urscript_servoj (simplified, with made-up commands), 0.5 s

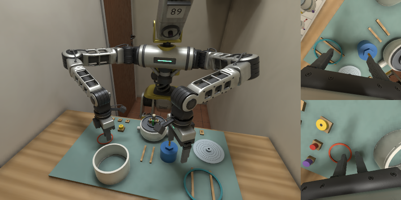R joints 98 47 -112 103 -88 74 -80, 441 -215 60, 0 -1 -100, 71 71 0, 23. L joints 104 21 -109 75 -74 81 -10, 523 100 142, 0 0 -100, -87 -48 0, 92. Torso joints 393. Base. Camera 915 73 583, -83 -15 -53, -19 98 1
right: servoj([1.7158, 0.8203, -1.9537, 1.7987, -1.5375, 1.2841, -1.3997])
right: rq_move(201)
left: servoj([1.8195, 0.3593, -1.8942, 1.3082, -1.2836, 1.4137, -0.1765])
left: rq_move(41)
set_torso([0.393])
set_base([0.000, 0.000, 0.0000])

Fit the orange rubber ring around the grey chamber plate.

right: servoj([1.6936, 0.8275, -1.9652, 1.7758, -1.5498, 1.2587, -1.4101])
left: servoj([1.8203, 0.3589, -1.8940, 1.3074, -1.2828, 1.4151, -0.1770])
set_base([0.000, 0.000, -0.0002])
